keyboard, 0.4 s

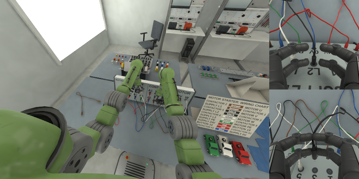R 207 614 370, 4 97 -23, -97 10 23, 0, tips 19 -9 129, 18 5 129, -18 11 130, -18 -12 131. L 2 628 497, -4 99 -16, -97 0 23, 20, tips 18 18 130, 18 -18 130, -18 -18 130, -18 18 130. Base. Head 14 50. Camera 1667, 0 77 64, 100 0 0

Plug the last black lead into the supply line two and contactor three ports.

R> d12 f26 w43 L> a19 r16 s67 k1 e1 x1 ring 0 0 1
